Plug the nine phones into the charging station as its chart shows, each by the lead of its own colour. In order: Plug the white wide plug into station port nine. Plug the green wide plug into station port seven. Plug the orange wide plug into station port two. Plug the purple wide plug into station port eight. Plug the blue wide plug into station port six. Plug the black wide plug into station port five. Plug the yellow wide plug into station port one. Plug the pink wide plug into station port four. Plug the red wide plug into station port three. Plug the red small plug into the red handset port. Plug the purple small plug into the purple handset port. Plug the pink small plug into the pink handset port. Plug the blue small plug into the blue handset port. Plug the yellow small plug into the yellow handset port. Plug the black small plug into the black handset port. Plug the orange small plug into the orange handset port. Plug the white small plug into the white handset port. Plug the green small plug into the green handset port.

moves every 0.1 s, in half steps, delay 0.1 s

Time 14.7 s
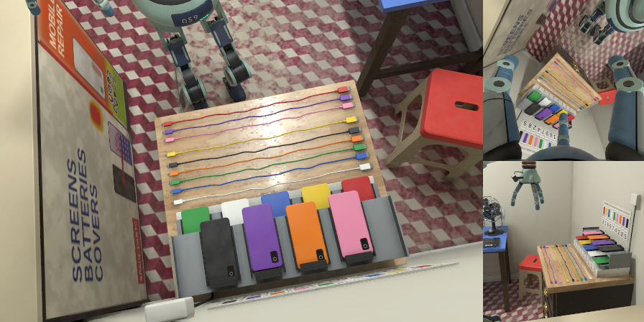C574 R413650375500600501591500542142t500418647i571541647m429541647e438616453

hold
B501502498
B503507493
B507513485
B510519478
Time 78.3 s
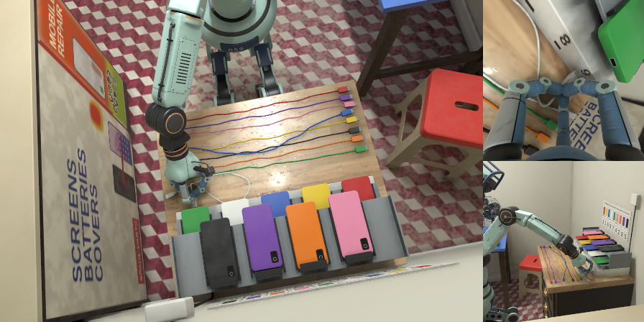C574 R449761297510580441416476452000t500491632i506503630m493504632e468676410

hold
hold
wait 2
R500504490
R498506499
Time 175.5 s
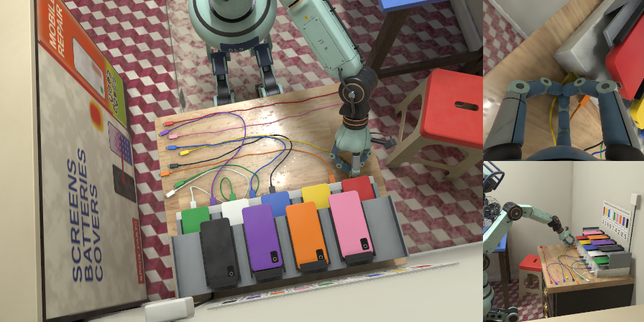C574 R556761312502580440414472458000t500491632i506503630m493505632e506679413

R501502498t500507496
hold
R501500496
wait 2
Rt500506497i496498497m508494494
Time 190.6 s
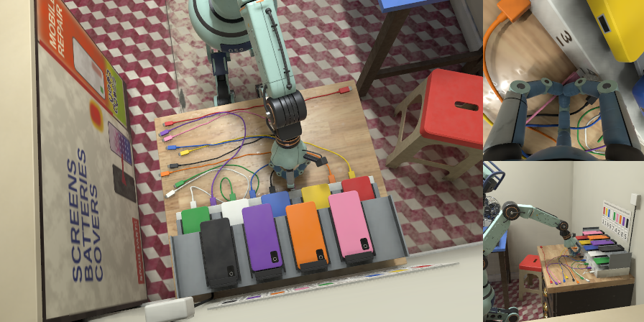C574 R516762308505590457413482454001t500492632i507504629m494506632e490674413

R503498490483500496500t500505497i498499499m506495495
R502496487481500496500i497499499m507494495
R502496484480500498500t500506496i496498498m508494494
R503496482484500498500t500507496m509494493
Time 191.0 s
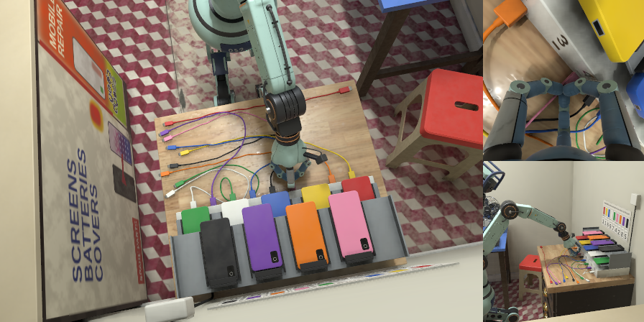C574 R516762306507584446412479457001t500491632i507503629m493505632e490672416

R504498481490500497500i496498497
hold
hold
R501500488
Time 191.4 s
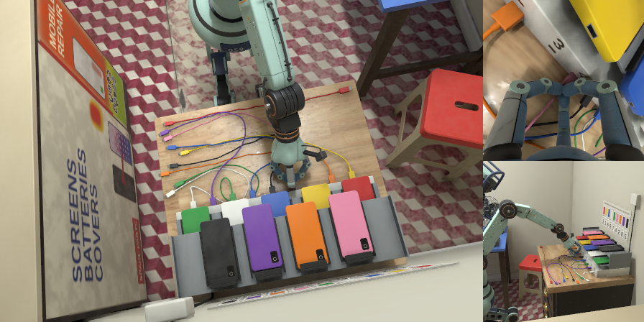C574 R516761306507581441412477458001t500491632i507503629m493505632e489672417

R501500496
R501500496
R501500496
hold
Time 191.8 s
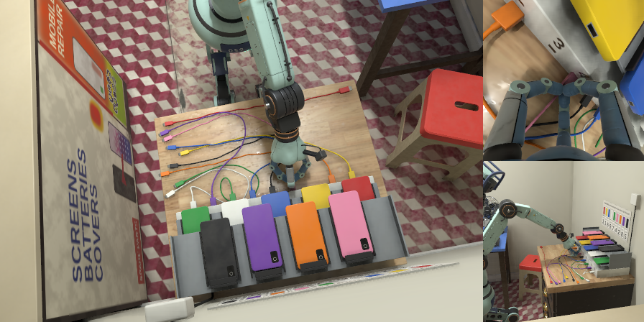C574 R516761306507580441412477458000t500492632i507503629m493506632e489671417

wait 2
Rt500506496i497498498m508494494
Rt500500498i501501500m502497497
Rt500495500i506504502m495501499
Rt500493501i507504503m493502500
Rt500493502m493503501
Rt500494502
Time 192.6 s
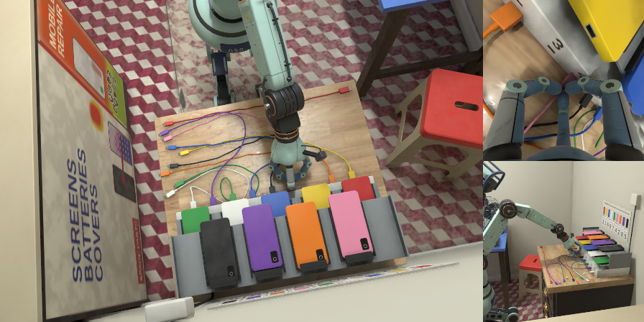C574 R516761305507580441412477458013t500485632i512507632m487507632e489672417

Rt500498500i502501501m499501500
hold
Rt500501500i502502501
Rt500501500
Ri503502501
hold
Ri503502502
R499490504500498500500i503502502
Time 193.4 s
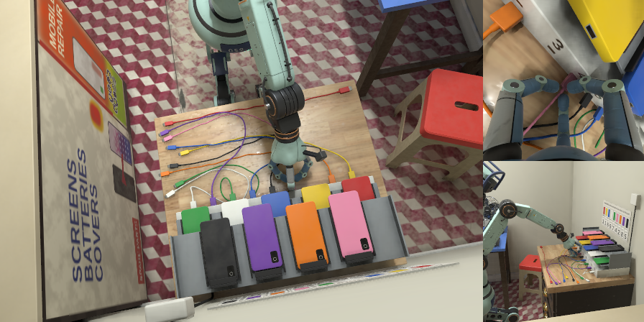C574 R516761305507580441412477458015t500484633i513508632m486508632e489672417

R497470515502494501500
R495462528503484502500
R494464533506474502500i499499499
R496470534506468502500
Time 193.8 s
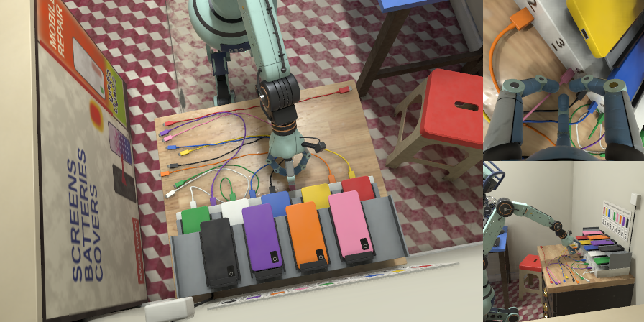C574 R515754311513581444418477447017t500484633i515509633m486508632e487668423

R500474534505464503500
R508480537504464505500
R515488538504464505500
R519494538504464505500
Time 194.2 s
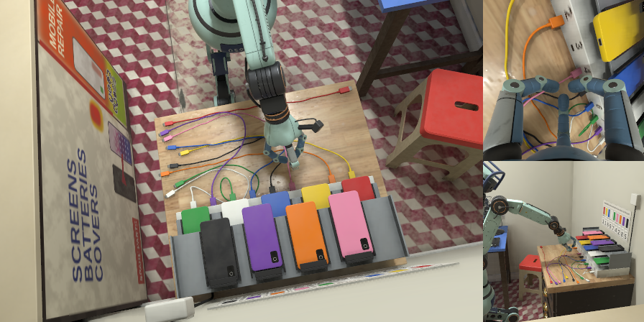C574 R517750319525584451436476427016t500484633i514508633m486508632e484665428

R522500538504464505500
R527504539501466506500
R528506540501466506500
R528504540503464507500
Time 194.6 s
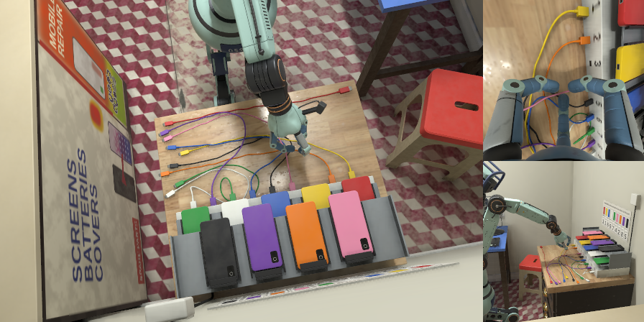C574 R523750328533585460459475412016t500484633i514508633m486508632e484663431

R527504539503464507500
R528506540503464507500
R528506540503466507500
R528504537503466507500
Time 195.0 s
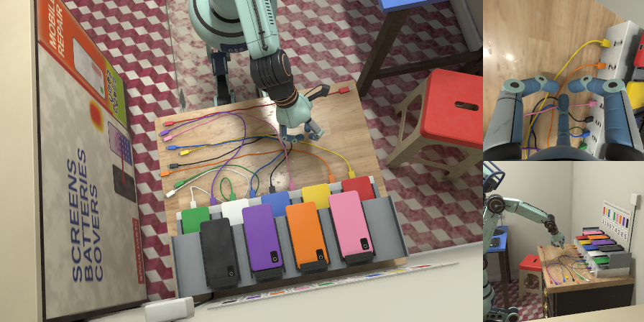C574 R530751337538588471485475404016t500484633i514508633m486508632e484663433

R528504537501466506500
R529506538501466506500
R528506540503464507500
R528504540503464507500
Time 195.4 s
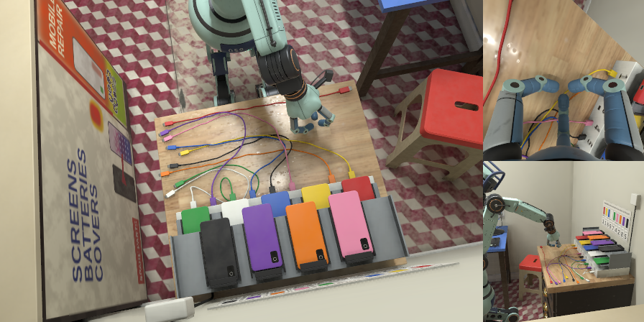C574 R536752346540590482512476404016t500484633i514508633m486508632e485663433

R528504540503466507500
R528504540503466507500
R529506538501464506500
R531506539501464506500
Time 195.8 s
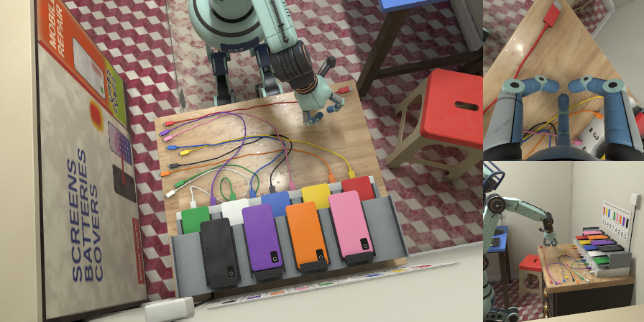C574 R542754355538592494539478410016t500484633i514508633m486508632e486663433

R529504538503466507500
R528504540503466507500
R530506541503464507500
R529506538501466506500
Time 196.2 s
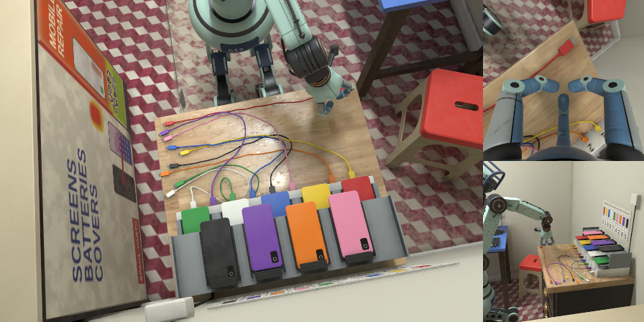C574 R548755363534594503559481422016t500484633i514508633m486508632e487663432

R528504537501468506500
R519502528502476504500
R511502513502488501500
hold
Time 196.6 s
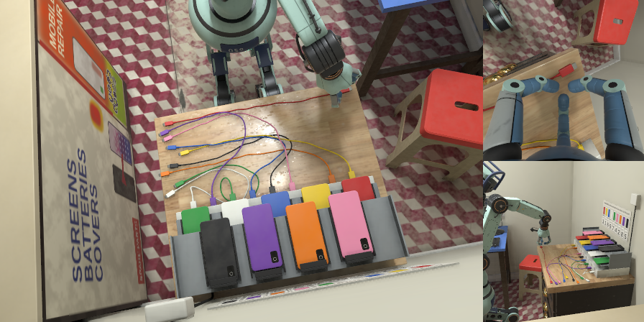C574 R553755370530595511575484436016t500484633i514508633m486508632e490664431

hold
hold
hold
R502518504
R506534509
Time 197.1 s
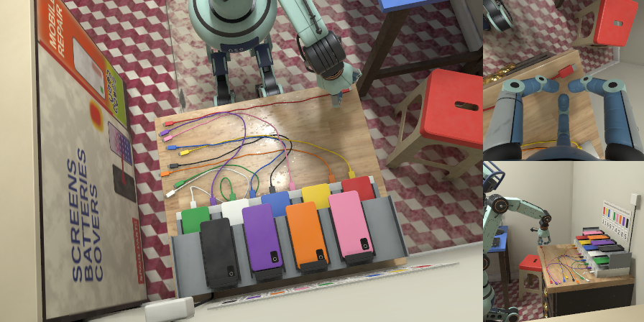C574 R553757370530595511575484436016t500484633i514508633m486508632e490664431

R509540509
R507538507
R504528505
R500518503
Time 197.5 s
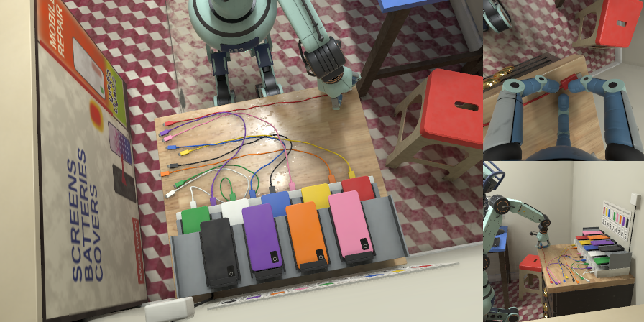C574 R554764372530595511575484436016t500484633i514508633m486508632e492665429

R500510500
hold
Rt500499501i500499501m499500501
hold
Rt500503501i497498501m503498501
hold
Rt500504501m503498501
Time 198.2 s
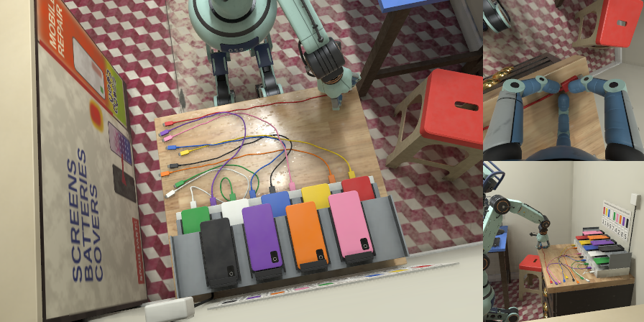C574 R554765372530595511575484436015t500485632i514508632m487508632e492665429

Rt500499500m504497500
Ri497498501m504497500
R500510500i497498501m500499500
Rt500502499i499500500m502499498
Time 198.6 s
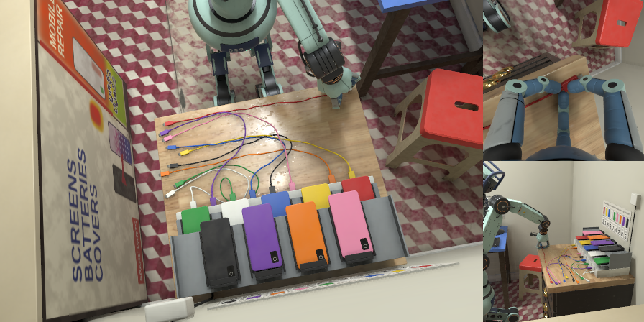C574 R555765372530595511575484436010t500486632i513507631m491505633e492665429

Rt500505498i496498498m505497496
Rt500507497i493496496m509495494
Rt500506497m509495494
Ri494497498m508494494
Rt500504498m507495495
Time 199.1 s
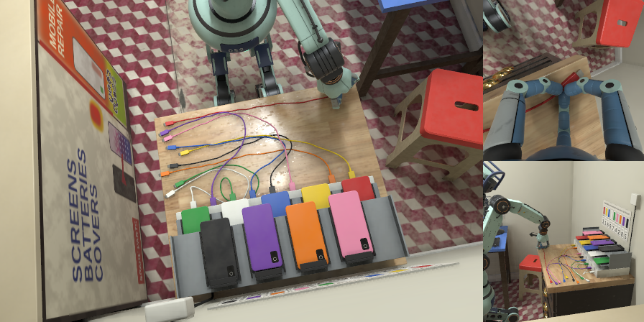C574 R554766372530595511575484436002t500490630i508504627m494505631e492666429

R500504500
R500496500
R500484500
R497464498i498499500m506495495
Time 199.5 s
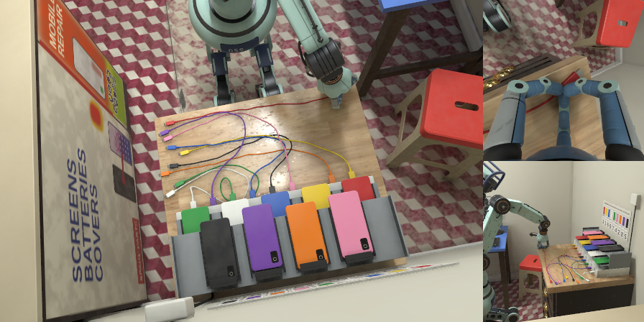C574 R554764372530595511575484436002t500490631i507504628m494505632e492665429

R491450499t500503498i499500500m505496496
R490448497
R490452497
R494472498
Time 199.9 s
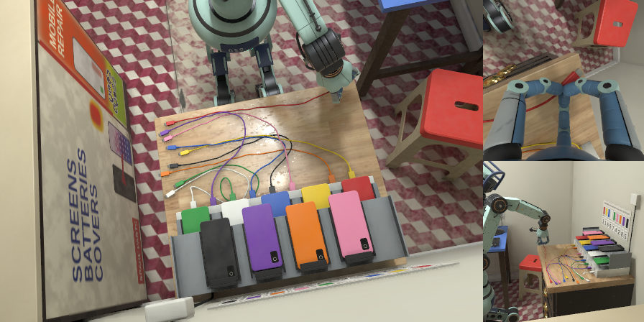C574 R552753372530595511575484436002t500490631i508503628m494505632e489663433

hold
R500500500
hold
hold
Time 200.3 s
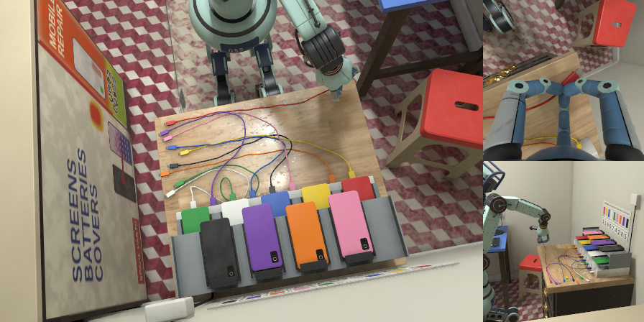C574 R552752371530595511575484436002t500490631i508503628m494505632e489663433

R488490489500512500500
R477480477501526498500
R473472473501534498500
R471472472501536498500
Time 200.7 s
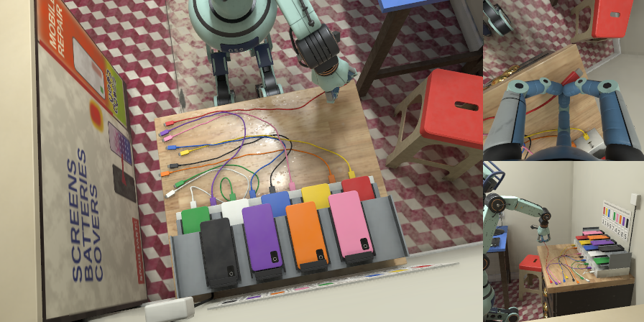C574 R548748367532595507564484424002t500490631i508503628m494505632e487662435

R469474471501536498500
R472476470501536498500
R473478469501536498500
R476482465501534498500
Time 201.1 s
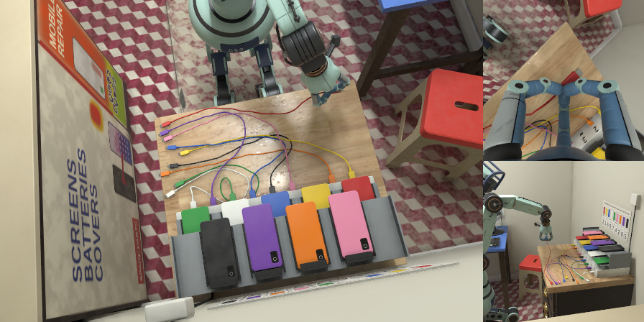C574 R542743361534594498540484410002t500490631i508503628m494505632e484661438

R475488463501536498500
R476492461500536497500
R477494459500536497500
R480498459500536497500
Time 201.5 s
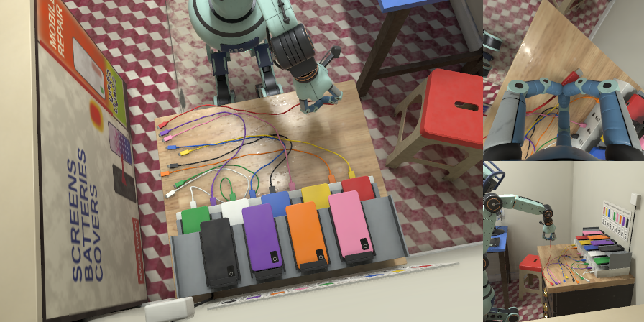C574 R536741352534593490514484402002t500490631i508503629m494505632e484661437

R481502457500536497500
R481504454500536497500
R481506454500536497500
R484508454500536497500
